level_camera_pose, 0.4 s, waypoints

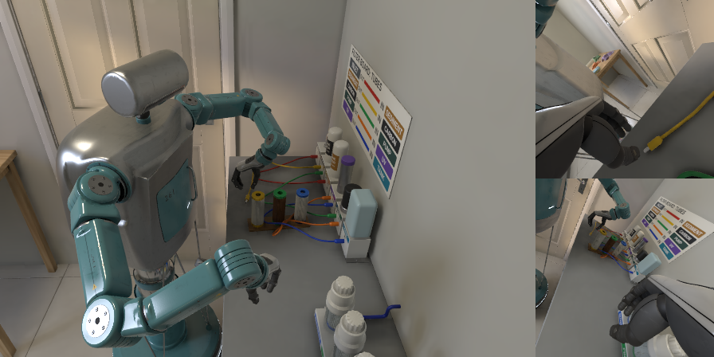R 9 705 549, 0 100 0, 54 0 84, 27, tips 15 26 125, 21 68 126, 4 68 126. L -49 846 1139, 0 100 -3, 100 0 -9, 28, tips 15 -25 124, 21 -68 125, 4 -68 125. Base. Camera 928, 2 58 81, 100 -3 0
R502676387500600500554500584027t500500500i500500500m500500500 L488712535500600497600500491028t500500500i500500500m500500500 B500500500

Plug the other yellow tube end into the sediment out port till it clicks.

L488728540499600497599500487028
